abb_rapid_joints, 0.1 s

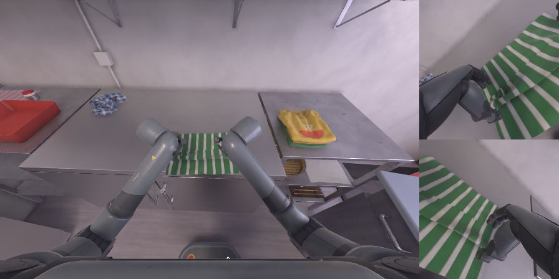R joints 16 16 -32 119 3 -99 40, 512 -98 49, -11 0 -99, 99 -2 -11, 67, tips 17 5 124, 27 89 125, 6 88 124, -16 89 121. L joints 11 22 -25 123 9 -96 35, 509 157 46, -11 1 -99, -99 1 11, 67, tips 17 -5 124, 27 -88 125, 6 -89 125, -16 -89 121. Torso joints 672. Base. Head 0 49. Camera 129 0 555, 66 0 -75, 0 -100 0
T_ROB_R: MoveAbsJ [15.9,15.7,-31.8,118.8,2.9,-99.1,40.1], vmax, fine, tool0;
T_ROB_R: g_MoveTo 67.3;
T_ROB_R: Set_thumb [17.1,4.7,123.8];
T_ROB_R: Set_index [27.4,88.6,124.6];
T_ROB_R: Set_middle [5.6,88.4,124.3];
T_ROB_R: Set_ring [-16.4,88.9,120.9];
T_ROB_L: MoveAbsJ [11.4,22.4,-25.2,123.1,9.1,-96.0,34.7], vmax, fine, tool0;
T_ROB_L: g_MoveTo 67.1;
T_ROB_L: Set_thumb [16.9,-5.0,123.5];
T_ROB_L: Set_index [27.3,-88.3,124.7];
T_ROB_L: Set_middle [5.6,-88.9,124.8];
T_ROB_L: Set_ring [-16.4,-89.0,121.1];
Set_torso [672.2];
Set_base [0.0,0.0,0.0];
Set_head [0.0,48.6];

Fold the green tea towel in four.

T_ROB_R: MoveAbsJ [19.4,15.1,-30.0,116.6,6.7,-102.8,39.7], vmax, fine, tool0;
T_ROB_R: g_MoveTo 67.6;
T_ROB_R: Set_thumb [17.1,4.8,124.0];
T_ROB_R: Set_index [27.3,89.0,124.3];
T_ROB_R: Set_middle [5.6,88.5,124.5];
T_ROB_R: Set_ring [-16.6,89.0,120.8];
T_ROB_L: MoveAbsJ [14.5,21.5,-23.9,121.5,12.2,-100.5,34.1], vmax, fine, tool0;
T_ROB_L: g_MoveTo 67.2;
T_ROB_L: Set_thumb [16.6,-4.1,123.7];
T_ROB_L: Set_index [27.5,-88.8,124.6];
T_ROB_L: Set_middle [5.6,-88.2,124.4];
T_ROB_L: Set_ring [-16.6,-89.0,121.1];
Set_base [0.2,0.0,0.0];
Set_head [-0.1,48.6];
